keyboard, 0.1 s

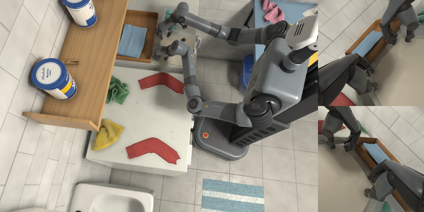R 36 1212 924, -1 100 0, -98 -1 -20, 28, tips 17 25 123, 26 69 124, 6 69 124, -15 69 121. L 18 1213 762, -1 100 0, 90 1 -44, 28, tips 17 -25 124, 26 -69 125, 6 -69 125, -15 -70 121. Base. Camera 2095, 0 94 33, 100 0 0

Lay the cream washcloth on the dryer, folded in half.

R> d1 f4 L> d1 f4
